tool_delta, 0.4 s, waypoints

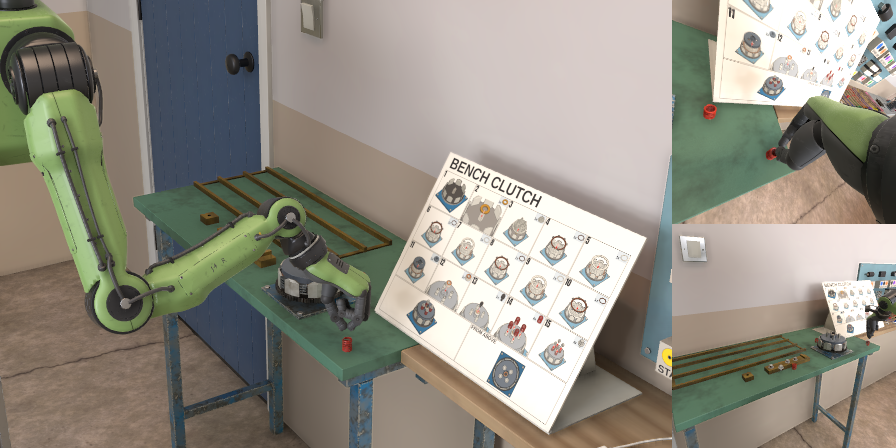R 24 796 1420, 1 100 0, 99 -1 -15, 0, tips 16 39 121, 17 53 122, 7 43 72, -10 40 64. Base. Camera 844, 0 40 92, 100 -1 0

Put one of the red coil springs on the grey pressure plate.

R500500522500500497514t499487504i498515504m500500503r500500503 B500500500
